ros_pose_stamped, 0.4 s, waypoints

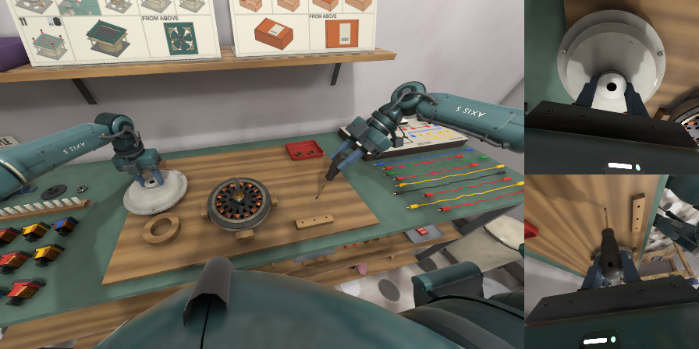R 441 -320 189, 1 59 -81, -100 1 -1, 32. L 585 258 86, 0 0 -100, -10 -100 0, 47. Base. Camera 109 -18 517, 70 -16 -70, -22 -98 0
right_pose: {position: {x: 0.4412, y: -0.3196, z: 0.1885}, orientation: {x: -0.671, y: 0.673, z: 0.217, w: 0.224}}
right_gripper: {position: 0.0324}
left_pose: {position: {x: 0.5846, y: 0.2577, z: 0.0856}, orientation: {x: 0.999, y: -0.050, z: 0.001, w: 0.002}}
left_gripper: {position: 0.0469}
base: {forward: 0.0000, left: 0.0000, turn_left: 0.000}

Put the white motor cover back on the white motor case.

right_pose: {position: {x: 0.4408, y: -0.3193, z: 0.1864}, orientation: {x: -0.697, y: 0.695, z: 0.123, w: 0.123}}
right_gripper: {position: 0.0286}
left_pose: {position: {x: 0.5856, y: 0.2575, z: 0.0856}, orientation: {x: 0.999, y: -0.050, z: 0.001, w: 0.002}}
left_gripper: {position: 0.0429}
